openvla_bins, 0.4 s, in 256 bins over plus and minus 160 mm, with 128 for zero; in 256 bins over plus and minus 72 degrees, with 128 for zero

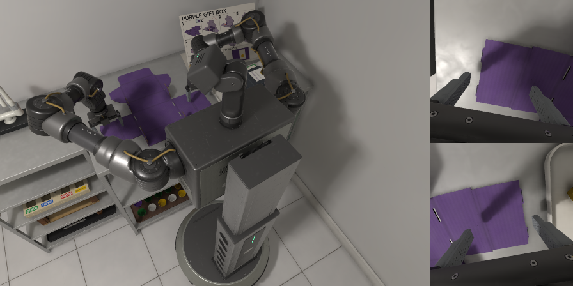R -80 -239 1452, -7 60 80, 87 -35 34, 104. L -481 -66 1318, 2 55 83, 88 -41 25, 104. Base. Camera 1091, 3 -57 -82

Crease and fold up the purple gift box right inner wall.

127 133 139 128 128 128 241 131 134 139 127 127 129 241 128 128 128
